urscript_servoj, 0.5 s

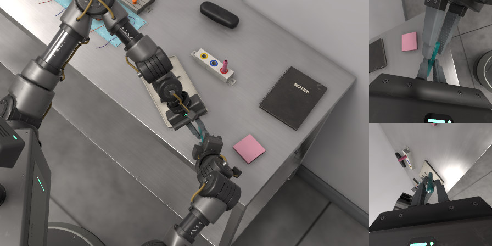R joints 81 -14 -53 47 -68 0 156, 585 244 963, -2 81 -59, -27 -57 -78, 26. L joints -46 135 36 117 -29 -3 -99, 580 275 948, 50 -32 -80, -85 -32 -41, 14. Torso joints 621. Camera 408 -462 2326, 8 49 -87, 100 -7 5
servoj([1.4115, -0.2385, -0.9329, 0.8185, -1.1829, -0.0080, 2.7157]) # right
rq_move(194) # right
servoj([-0.8071, 2.3557, 0.6355, 2.0468, -0.5035, -0.0464, -1.7205]) # left
rq_move(223) # left
set_torso([0.621])

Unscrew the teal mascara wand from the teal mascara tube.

servoj([1.4113, -0.2401, -0.9338, 0.8158, -1.1810, -0.0082, 2.7141]) # right
rq_move(251) # right
rq_move(254) # left
